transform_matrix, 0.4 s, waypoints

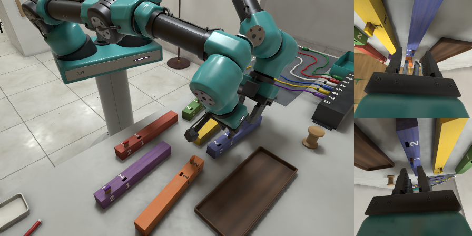R 813 97 78, -9 47 -88, -98 -20 -1, 22. L 794 160 77, 11 -47 -88, 98 20 1, 47. Camera 1138 -262 489, -66 39 -64, 50 86 1
right matrix: 0.181 -0.980 -0.087 0.813 -0.859 -0.201 0.470 0.097 -0.478 -0.011 -0.878 0.078; gripper: 0.022
left matrix: -0.174 0.979 0.107 0.794 0.861 0.204 -0.465 0.160 -0.477 0.011 -0.879 0.077; gripper: 0.047

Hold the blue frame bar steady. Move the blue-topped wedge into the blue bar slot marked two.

right matrix: 0.176 -0.980 -0.093 0.811 -0.857 -0.199 0.475 0.102 -0.484 -0.003 -0.875 0.078
left matrix: -0.174 0.979 0.105 0.793 0.862 0.203 -0.464 0.165 -0.476 0.010 -0.879 0.076
